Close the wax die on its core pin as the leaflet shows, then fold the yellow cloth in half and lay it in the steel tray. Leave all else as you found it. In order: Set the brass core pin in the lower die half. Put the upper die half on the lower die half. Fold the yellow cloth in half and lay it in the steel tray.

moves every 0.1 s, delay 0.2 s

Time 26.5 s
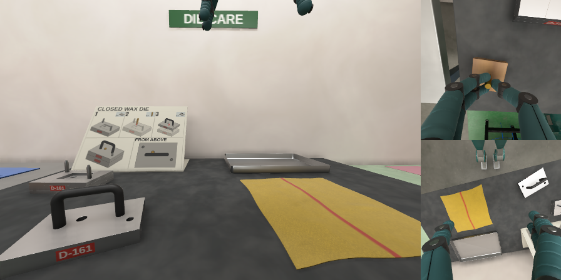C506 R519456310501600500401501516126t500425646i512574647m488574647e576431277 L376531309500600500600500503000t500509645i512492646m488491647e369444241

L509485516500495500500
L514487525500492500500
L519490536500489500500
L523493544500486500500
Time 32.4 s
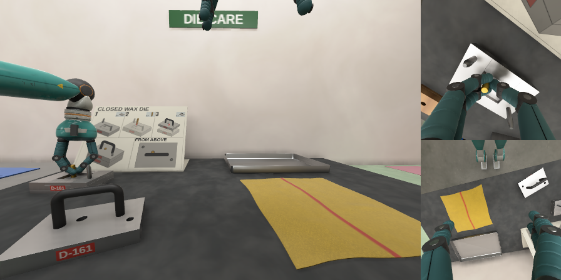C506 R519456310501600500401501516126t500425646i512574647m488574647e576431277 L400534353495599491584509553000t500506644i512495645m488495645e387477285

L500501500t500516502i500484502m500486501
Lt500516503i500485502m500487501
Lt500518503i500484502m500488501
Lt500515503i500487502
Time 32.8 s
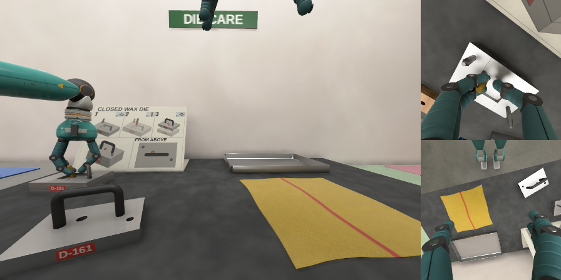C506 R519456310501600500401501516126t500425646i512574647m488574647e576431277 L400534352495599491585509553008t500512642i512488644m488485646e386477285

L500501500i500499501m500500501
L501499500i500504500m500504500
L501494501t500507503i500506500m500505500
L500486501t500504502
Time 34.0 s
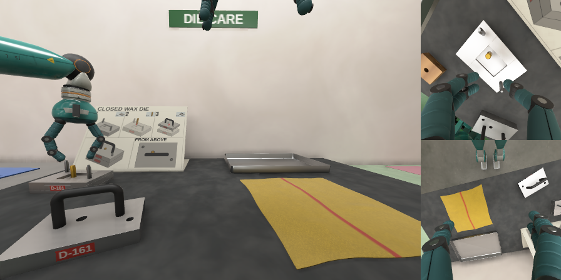C506 R519456310501600499401501516126t500425646i512574647m488574647e576431277 L409521344495600493569508572044t500531646i512470647m488471647e382471280

L541496462502468500500
L541496462502468500500
L540496462502469500500
L541496462502469499500e504495504
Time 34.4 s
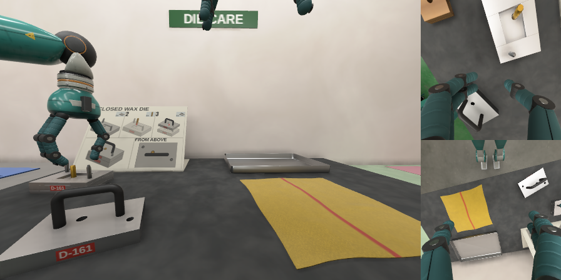C506 R519456310501600499401501516126t500425646i512574647m488574647e576431277 L427518328497600496530505595046t500532646i512469647m488469647e379469276

L538496464502470499500
L534496468501474499500
L526498476500480499500
L518498485501486499500
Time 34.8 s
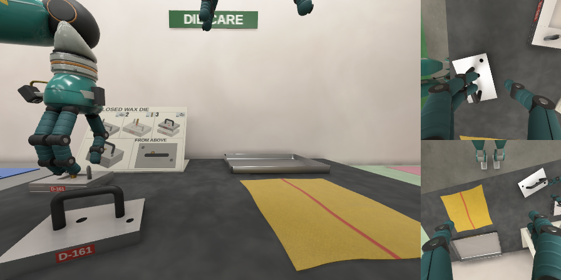C506 R519457310501600500401501516126t500425646i512574647m488574647e576431276 L444517312498600499485500599046t500532646i512469647m488469647e380468277

L510499491500492499500
hold
hold
hold
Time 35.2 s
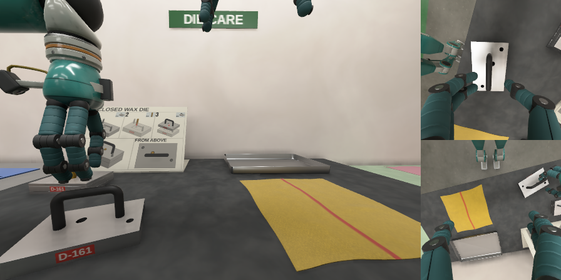C506 R519457310501600500401501516126t500425646i512574647m488574647e576432276 L452516304499600500464499593046t500532646i512469647m488469647e383468281

hold
L501503500t500496500i500505500m500505500
L502507500500499500500t500492500i500507500m500507500
L502513499t500493499i500506499m500505499
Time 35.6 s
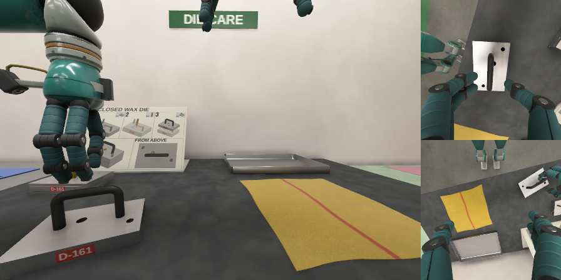C506 R519457310501600500401501516126t500425646i512574647m488574647e576432276 L453516304500600500464500593046t500532646i512469647m488469647e383468281

L501517500t500497500m500503500
L501518500501500499500t500495500i500506500m500505500
L501515500t500491500i500509500m500509500
L500510500500500500500t500488500i500511500m500512500
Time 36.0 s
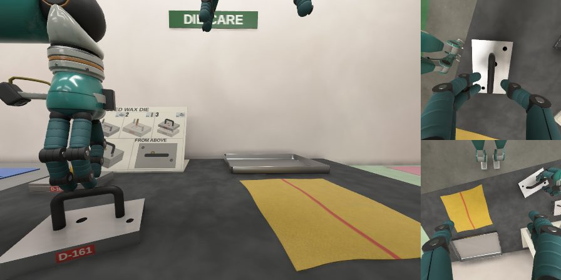C506 R519457310501600500401501516126t500425646i512574647m488574647e576432276 L453521304499600500463500593033t500526645i512475646m488475646e383470281

L500506500t500495499i500503499m500503499
Lt500491497i500507498m500507498
Lt500497500i500503500m500503500
Lt500500501
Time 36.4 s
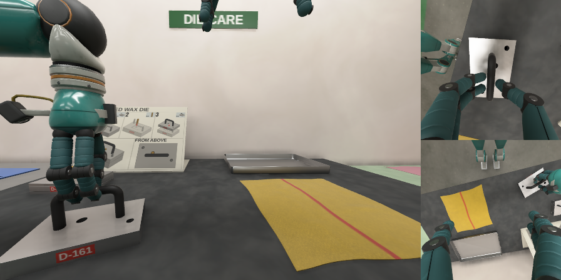C506 R519457310501600500401501516126t500425646i512574647m488574647e576432276 L453526304500600500463500593014t500516645i512484646m488484647e383473281

L500500500t500499500i500501500m500501500
Lt500489495i500507497m500507497
Lt500480490i500514494m500513494
Lt500478489i500516493m500516493
L499497500t500478489i500517493m500517493
L498494501t500479489
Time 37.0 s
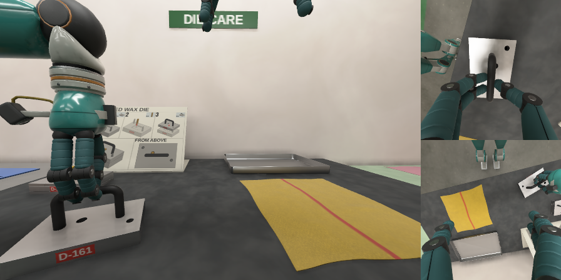C506 R519457310501600500401501516126t500425646i512574647m488574647e576432276 L453526304500600500463500593009t500513644i512487646m488487646e383473281

L494487506500501500500
L489478513500503500500
L482472522500505500500
L475467528500507500500
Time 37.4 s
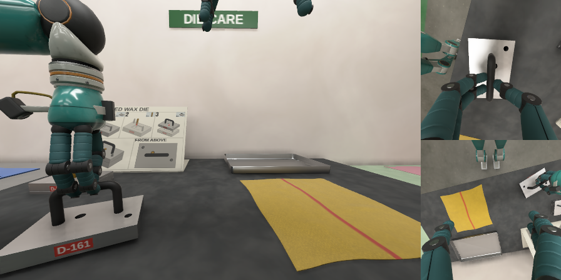C506 R519457310501600500401501516126t500425646i512574647m488574647e576432276 L452523306500600500464500593008t500512644i512487646m488487646e382472280

L470466534501508500500
L467476536500509500500t500489495i500511496m500511496
L466484538500509500500i500510496m500510496
L468489536500509500500t500508507i500497504m500497504
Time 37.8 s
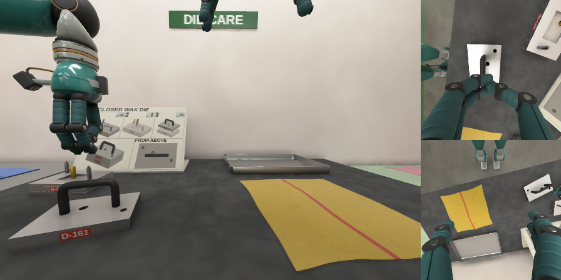C506 R519457310501600500401501516126t500425646i512574647m488574647e576432276 L440510319500600500474500597000t500500639i512496643m488496643e380466277

L481494521t500506506i500498503m500498503
L494499506t500504505i500500503m500500503
Lt500499500i500503499m500503499
L500500499500500500500t500492496i500508497m500507497
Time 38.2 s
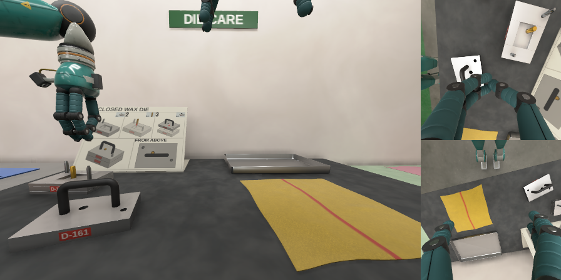C506 R519457310501600500401501516126t500425646i512574647m488574647e576432276 L430506330501600499484501599000t500505644i512494646m488494646e380465277

L502501497t500499497i500500498m500500498
L505503494500498500500t500515501i500486501m500486501
L511507489500497500500t500522501i500476501m500476501
L516510483500496500500t500524502i500479501
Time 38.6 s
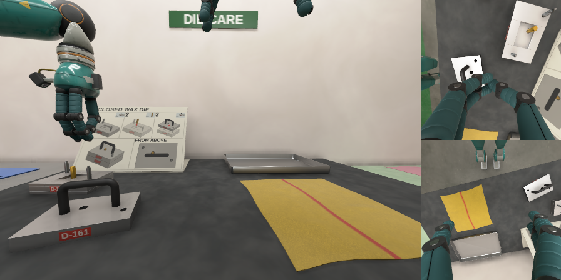C506 R519457310501600500401501516126t500425646i512574647m488574647e576432276 L430507329501600499483501599000t500505644i512495645m488495645e380465277

L521513477500495501500t500517500i500483500m500484500
L523515474500494501500t500509500i500491500
L522515475500494500500t500504500
L519512479500495500500m500498500
